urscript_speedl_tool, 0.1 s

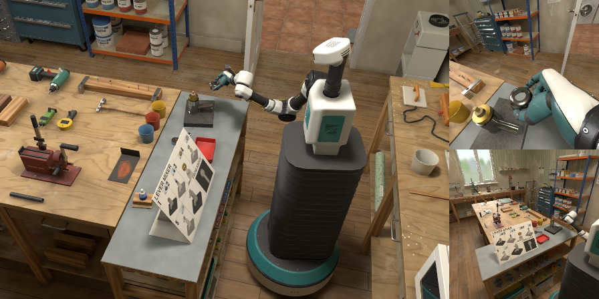R -14 1427 1869, -71 70 2, 2 -1 100, 31, tips 15 16 124, 14 79 125, 6 45 62, -10 43 56, -22 41 51. Base. Camera 1607, 2 72 70, 100 -2 0

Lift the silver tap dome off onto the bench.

speedl(in_tool([-0.203, -0.023, 0.081, -0.17, 0.00, 0.17]), a=5)
rq_move(213)
set_thumb([-0.016, -0.007, 0.002])
set_index([0.000, 0.000, 0.000])
set_middle([0.000, 0.000, 0.000])
set_ring([0.000, 0.000, 0.000])
set_little([0.000, 0.000, 0.000])
set_base([0.000, 0.000, 0.00])
